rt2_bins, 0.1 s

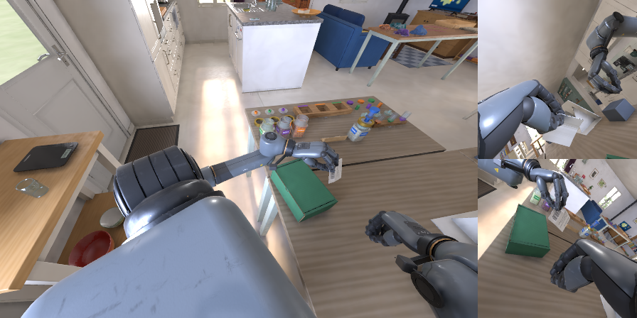R 472 -51 1007, 0 0 -100, 71 70 0, 0, tips 16 42 123, 24 53 125, 6 51 125, -13 51 121. L 531 154 1046, 46 -69 -57, -32 47 -82, 0, tips 16 -41 123, 24 -52 124, 6 -55 124, -13 -49 121. Base. Head 56 51. Camera 93 63 1487, 36 52 -77, 83 -56 0

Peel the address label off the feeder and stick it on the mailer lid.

0 128 128 128 128 128 128 255 128 128 128 128 128 128 128 128 128 128 128 128 128 128 128 128 128 128 255 128 128 128 128 128 128 128 128 128 128 128 128 128 128 128 128 128
